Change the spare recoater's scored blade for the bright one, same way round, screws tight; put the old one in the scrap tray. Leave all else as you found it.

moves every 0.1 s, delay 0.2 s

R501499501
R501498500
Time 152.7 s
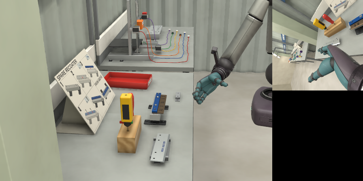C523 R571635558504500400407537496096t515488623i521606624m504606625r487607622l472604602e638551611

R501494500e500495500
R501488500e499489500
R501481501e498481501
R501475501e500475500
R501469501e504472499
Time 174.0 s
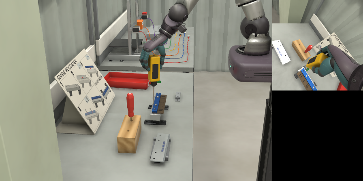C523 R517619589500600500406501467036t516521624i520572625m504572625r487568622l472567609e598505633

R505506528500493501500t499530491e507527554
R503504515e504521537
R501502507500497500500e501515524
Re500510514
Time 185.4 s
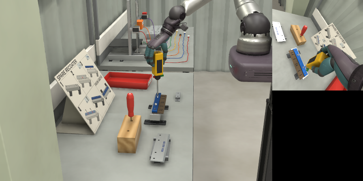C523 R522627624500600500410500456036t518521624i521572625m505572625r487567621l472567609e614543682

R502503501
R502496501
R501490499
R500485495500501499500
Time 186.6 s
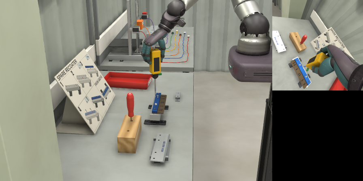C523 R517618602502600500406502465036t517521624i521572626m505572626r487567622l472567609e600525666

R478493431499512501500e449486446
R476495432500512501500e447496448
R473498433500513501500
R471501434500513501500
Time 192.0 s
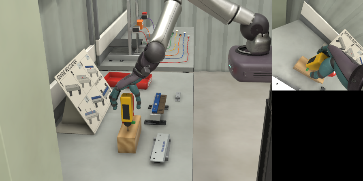C523 R488642548501600499400501508075t515501624i521592626m504592626r487592622l472594608e548541616

R501462501
R501472501
R501483501
R501491501
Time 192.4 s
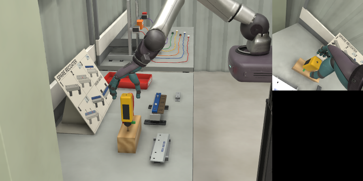C523 R488631548501600499400501508075t515501624i521592626m504592626r487592622l472594608e552535618

hold
hold
hold
hold
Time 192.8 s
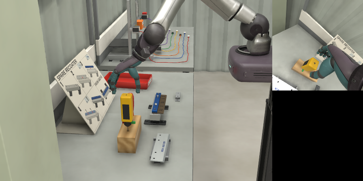C523 R488628548501600499400502508075t515501624i521592626m504592626r487592622l472594608e553534618

hold
Ri500501500m500499499
Rt500497500i499504500m500487497r500493499l500499501
Rt500492500i496509500m500465482r500471491l502481503
Rt500488499i495510499m501458463r502452469l505456492
Rt500490499i495509498m502468454r503457454l507447465
Rt500494499r502478456l504468453
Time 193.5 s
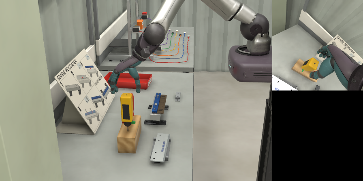C523 R488628548501600499400501508072t515496624i519599626m504566615r487573617l474582610e553534618

Rl502490464
Rr500500490l500502483
Rl501500496
Rl500500498
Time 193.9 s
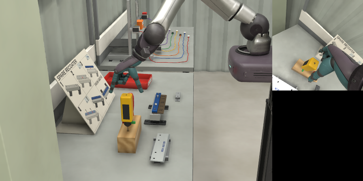C523 R488628548501600499400501508071t515488623i515604624m506544575r490540568l479538564e553534618

Rr500500499l500500498
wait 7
R504500511500500501500t500504501i500498501
R507502522499500502500t500516501i500488501
R512505538499500504500t500516500
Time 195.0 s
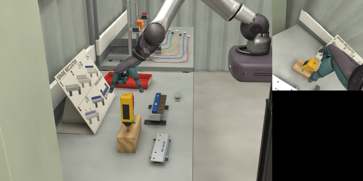C523 R488628548501600499400501508071t515488623i515604624m506544575r490540566l479539560e553534618

R516509549499499505500t500513496i500488496e518487530
R520515557499500506500t500509491i500489488e520488534
R524521561499500507500t501511484i501487483e519492535
R527528561500501507500t501510486i502489486e516498536
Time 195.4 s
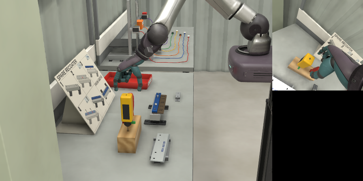C523 R492630561496600498400496507043t515507620i515586621m506544575r490540566l479539560e558530627

R530533560500501506500t501511491i502490493e512505537
R532536556500501505500t499502499i500500501m500500499e508513539
R533538555500501504500t500506498i500496499m500500497r500501498l500501498e505520541
R533539553500502503500t500500499i500498499m500500499r500501500l501500500e505525542
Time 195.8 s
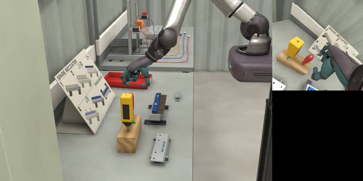C523 R499639578490599498401490508025t517519607i517574608m506544575r490540566l479539560e563530638

R533540552t500504498i501493497m500500499r500500499l500500499e506528543
R533540552500502500500t500498500i500499500m500500501r500500501l500500501e509530543
R532540551501503499500t500503499i500496499m500500499r500500499l500500499e510530542
R530538548501503497500t501501500i500502501m500500501r500500501l500500501
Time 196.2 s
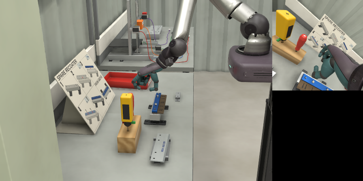C523 R510653597487599498401487510020t516521606i517570606m506544573r490540565l478539559e565539652

R526536543501503496500t500501500i500499500l501500500
R519530533501503495500i499502501
R513524523501502495500i500501501
R508516513501502496500
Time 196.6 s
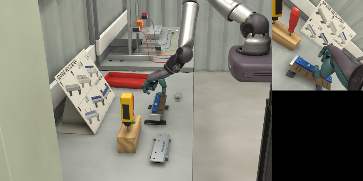C523 R518664610490599499401490513019t517522606i517570607m506544574r490540566l479539559e568547662

Ri500501500
hold
hold
hold
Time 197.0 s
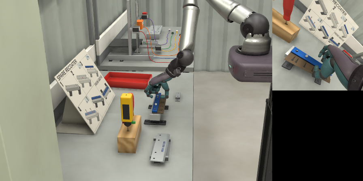C523 R520669615494600500401494515020t516522606i517571608m506544574r490540566l479539559e568549664

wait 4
R500500499
hold
hold
hold
R501505500
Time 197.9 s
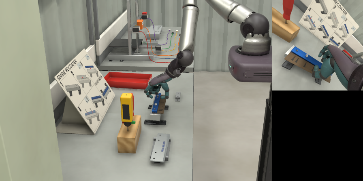C523 R520669615494600500401494515020t516522606i517572608m506544574r490540566l479539559e568549663

R501511499
R501514499501500500500
R500514499e493516503
R500512500
R501509500
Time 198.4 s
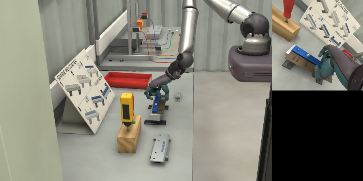C523 R520672614494600501401494515020t516522606i517572608m506544574r490540566l479539559e565553664

R501506500
hold
Rt501500501
hold
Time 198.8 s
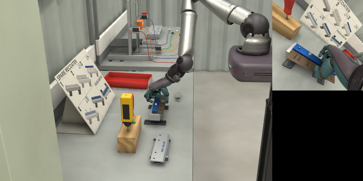C523 R520675614494600501401494515020t516523605i517572608m506544574r490540566l479539559e565555664

hold
Rt501510502i501490500
Rt500501501i500497499
Rt501505500i501495498m500500498r500500498l500500498
Rt501507498i501493496m500500497r500500497l500500497
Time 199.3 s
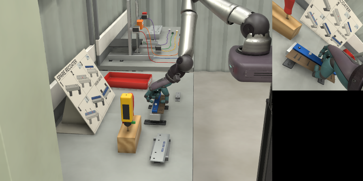C523 R520675614495600501401494515014t516526605i517567608m506544574r490540566l479539559e565555664

Rt502509499i502492497m500500497r500500497
Ri501493498m500500497r500500497l501500497
R501500501499500499500t502508499i501492498m500500497r500500497
R500499501498500497500i501491497m500500497l501501498
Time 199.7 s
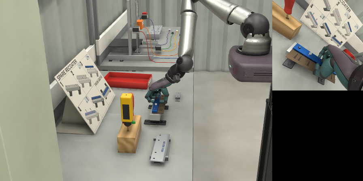C523 R520675614494600501401494515010t517529604i518565606m506544570r490540562l479539556e565555664

R500496501497500496500t502508498m500500497r500500497l500500498
R501492500t502509497i502490496m500500497l500500498
R501488500
R501486500t501510496m501500497r500501498l500501498
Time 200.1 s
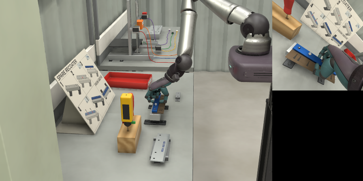C523 R520674614498600499401498515010t517529606i518564607m506544567r490540559l479540553e566553664

R501488500
hold
R501495500i501491496m500501499r499501499l500501499
hold
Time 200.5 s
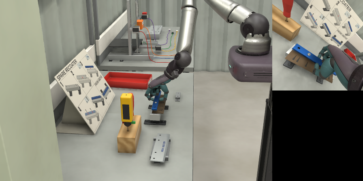C523 R520671614498600499401498515009t517530606i518564607m507544564r490541557l479540552e567548663

hold
Rr500502499
hold
hold
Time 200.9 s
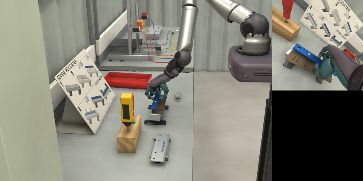C523 R520670614498600498401499515010t517530606i518564607m507545563r490542556l478541551e567548662

R500493500
R498488500
R489484501e505485495
R478485503500499501500e502486492
R462491505e495493489
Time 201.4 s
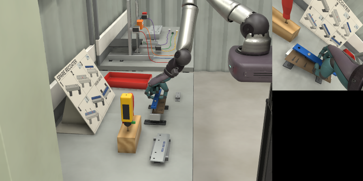C523 R520668614498600499401498515010t517530606i518564607m507545563r490543556l478541551e568545661

R450500507e487502487
R443514507499499501500e478517488
R443527508e473530491
R450538507500498501500e472541495
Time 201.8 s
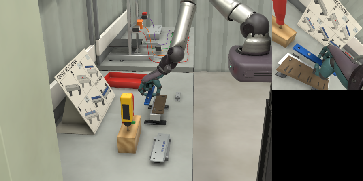C523 R507667616498600499401498514010t517530606i518564607m507545563r490543556l478541551e565545658

R460543506t500510495
R473541505500499501500
R483535503
R492528502
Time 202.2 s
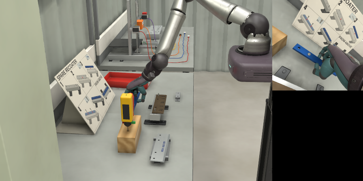C523 R490680618497600498401498513010t517530606i518564608m507545563r490543556l478541551e557558656

R497522501500500501500
R500517501
R501512500
R501507500
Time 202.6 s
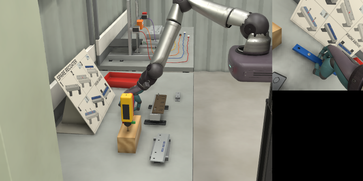C523 R488688619497600498401497513010t517530606i518564608m507545563r490543556l478541551e554566657

hold
hold
hold
hold
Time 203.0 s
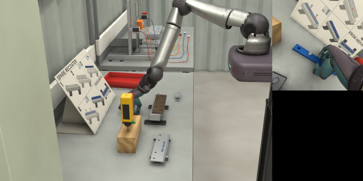C523 R488690619496600498401497513010t517530606i518564608m507545563r490543556l478541551e554568657

Rt500505498i501495498
Rt501500500i500499500
Rt500498500i500502500
Rt499495501i499504500
Rt499490500i499510499m500499503r500499502l500499501
Rt497484505i498517505m500499506r500497503l501497503
